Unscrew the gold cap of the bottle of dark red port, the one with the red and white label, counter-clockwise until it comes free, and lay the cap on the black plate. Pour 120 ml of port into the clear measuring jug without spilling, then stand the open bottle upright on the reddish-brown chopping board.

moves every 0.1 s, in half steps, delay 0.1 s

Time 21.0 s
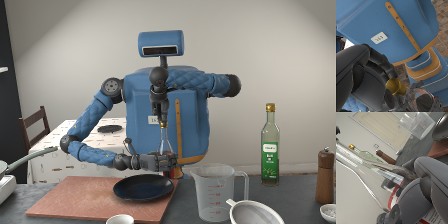C513 R496626612594493533533499406043t517510623i526574624m506564623r485568620e379623660 L489590610500600500513500401031t517479624i526431625m506431625r487460567e555558614

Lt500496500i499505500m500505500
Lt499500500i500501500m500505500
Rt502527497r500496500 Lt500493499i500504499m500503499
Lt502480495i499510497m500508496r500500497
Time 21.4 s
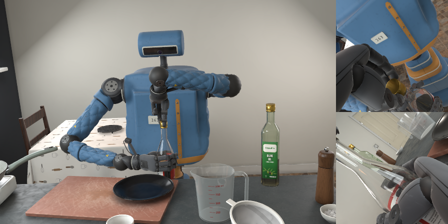C513 R496626612594493533533499406043t517510623i526574624m506564623r485568620e379623660 L489590610500600500513500401026t517477624i525434625m506435625r487460567e555558614

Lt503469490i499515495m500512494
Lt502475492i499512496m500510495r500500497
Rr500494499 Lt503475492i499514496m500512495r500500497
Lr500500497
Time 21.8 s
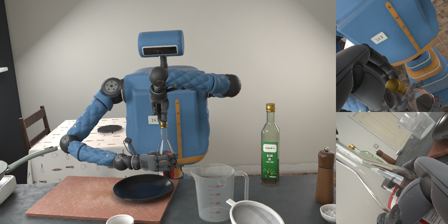C513 R496626612594493533533499406043t517510623i526574624m506564623r485569621e379623660 L489590610500600500513500401023t516475623i525435625m506436624r487460564e555558614

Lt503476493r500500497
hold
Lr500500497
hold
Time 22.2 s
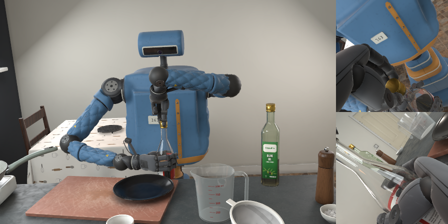C513 R496626612594493533533499406043t517510623i526574624m506564623r485568621e379623660 L489590610500600500513500401023t516475624i525435625m506436624r487460561e555558614

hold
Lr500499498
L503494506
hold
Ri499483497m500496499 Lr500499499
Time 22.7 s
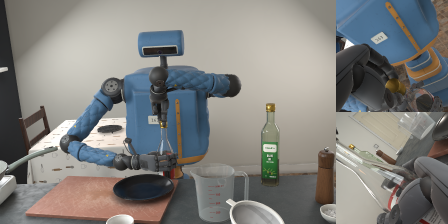C513 R496626612594493533533499406043t517510623i526574624m506564623r485568621e379623660 L489590610500600500513500401023t516475624i525435625m506436624r487459557e555558614

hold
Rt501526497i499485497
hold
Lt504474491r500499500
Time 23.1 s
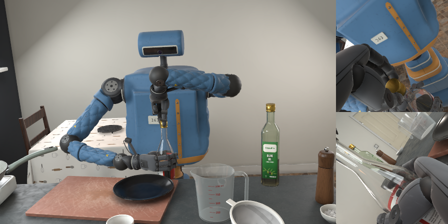C513 R496626612594493533533499406042t517510623i526573623m506564624r486568621e379623660 L489589610500600500513500401023t516475624i525435625m506436624r487458556e555557614

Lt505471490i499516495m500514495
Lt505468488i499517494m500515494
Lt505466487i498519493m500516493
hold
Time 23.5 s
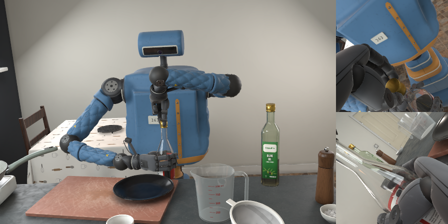C513 R496626612594493533533499406041t517510623i526573623m506564624r486568621e379622660 L489589610500600500513500401022t517474624i525435625m506436625r486457556e555557614

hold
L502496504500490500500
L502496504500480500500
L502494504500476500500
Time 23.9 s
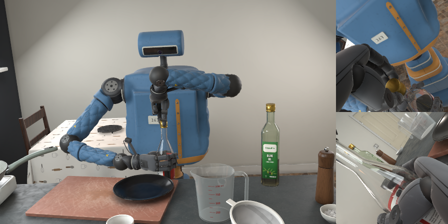C513 R496626612594493533533499406041t517510623i526573623m506564624r485568621e379622660 L489589610500600500514500401022t517474624i525435625m506436625r486457556e556558614

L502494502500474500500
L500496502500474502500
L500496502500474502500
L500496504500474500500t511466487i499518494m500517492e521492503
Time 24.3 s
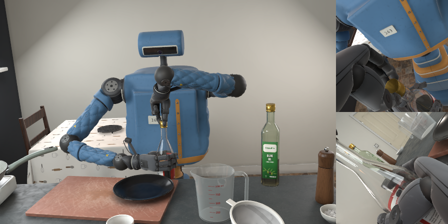C513 R496626612594493533533499406041t517511623i526573623m506564624r485568621e379622660 L489589610500600500533500406022t513474623i525436625m506436625r486457556e561558614

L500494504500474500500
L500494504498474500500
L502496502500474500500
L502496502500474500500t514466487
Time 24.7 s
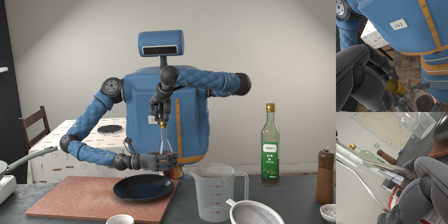C513 R496626612594493534534499406041t516511622i526573623m506564624r486568621e379622660 L489589610500600500550500413022t511474623i525436625m506436625r486457556e566557615

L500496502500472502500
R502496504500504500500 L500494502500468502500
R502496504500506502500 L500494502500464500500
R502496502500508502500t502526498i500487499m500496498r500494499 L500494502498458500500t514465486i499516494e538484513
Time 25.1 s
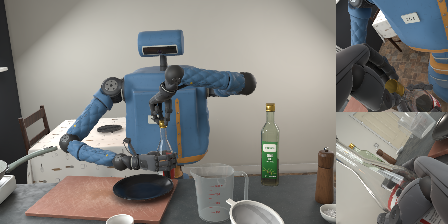C513 R496626612594492533533499406041t517511622i526573623m506564624r486568621e380622660 L489589610500600501566500425022t513474623i525437625m506435625r486457556e571557616

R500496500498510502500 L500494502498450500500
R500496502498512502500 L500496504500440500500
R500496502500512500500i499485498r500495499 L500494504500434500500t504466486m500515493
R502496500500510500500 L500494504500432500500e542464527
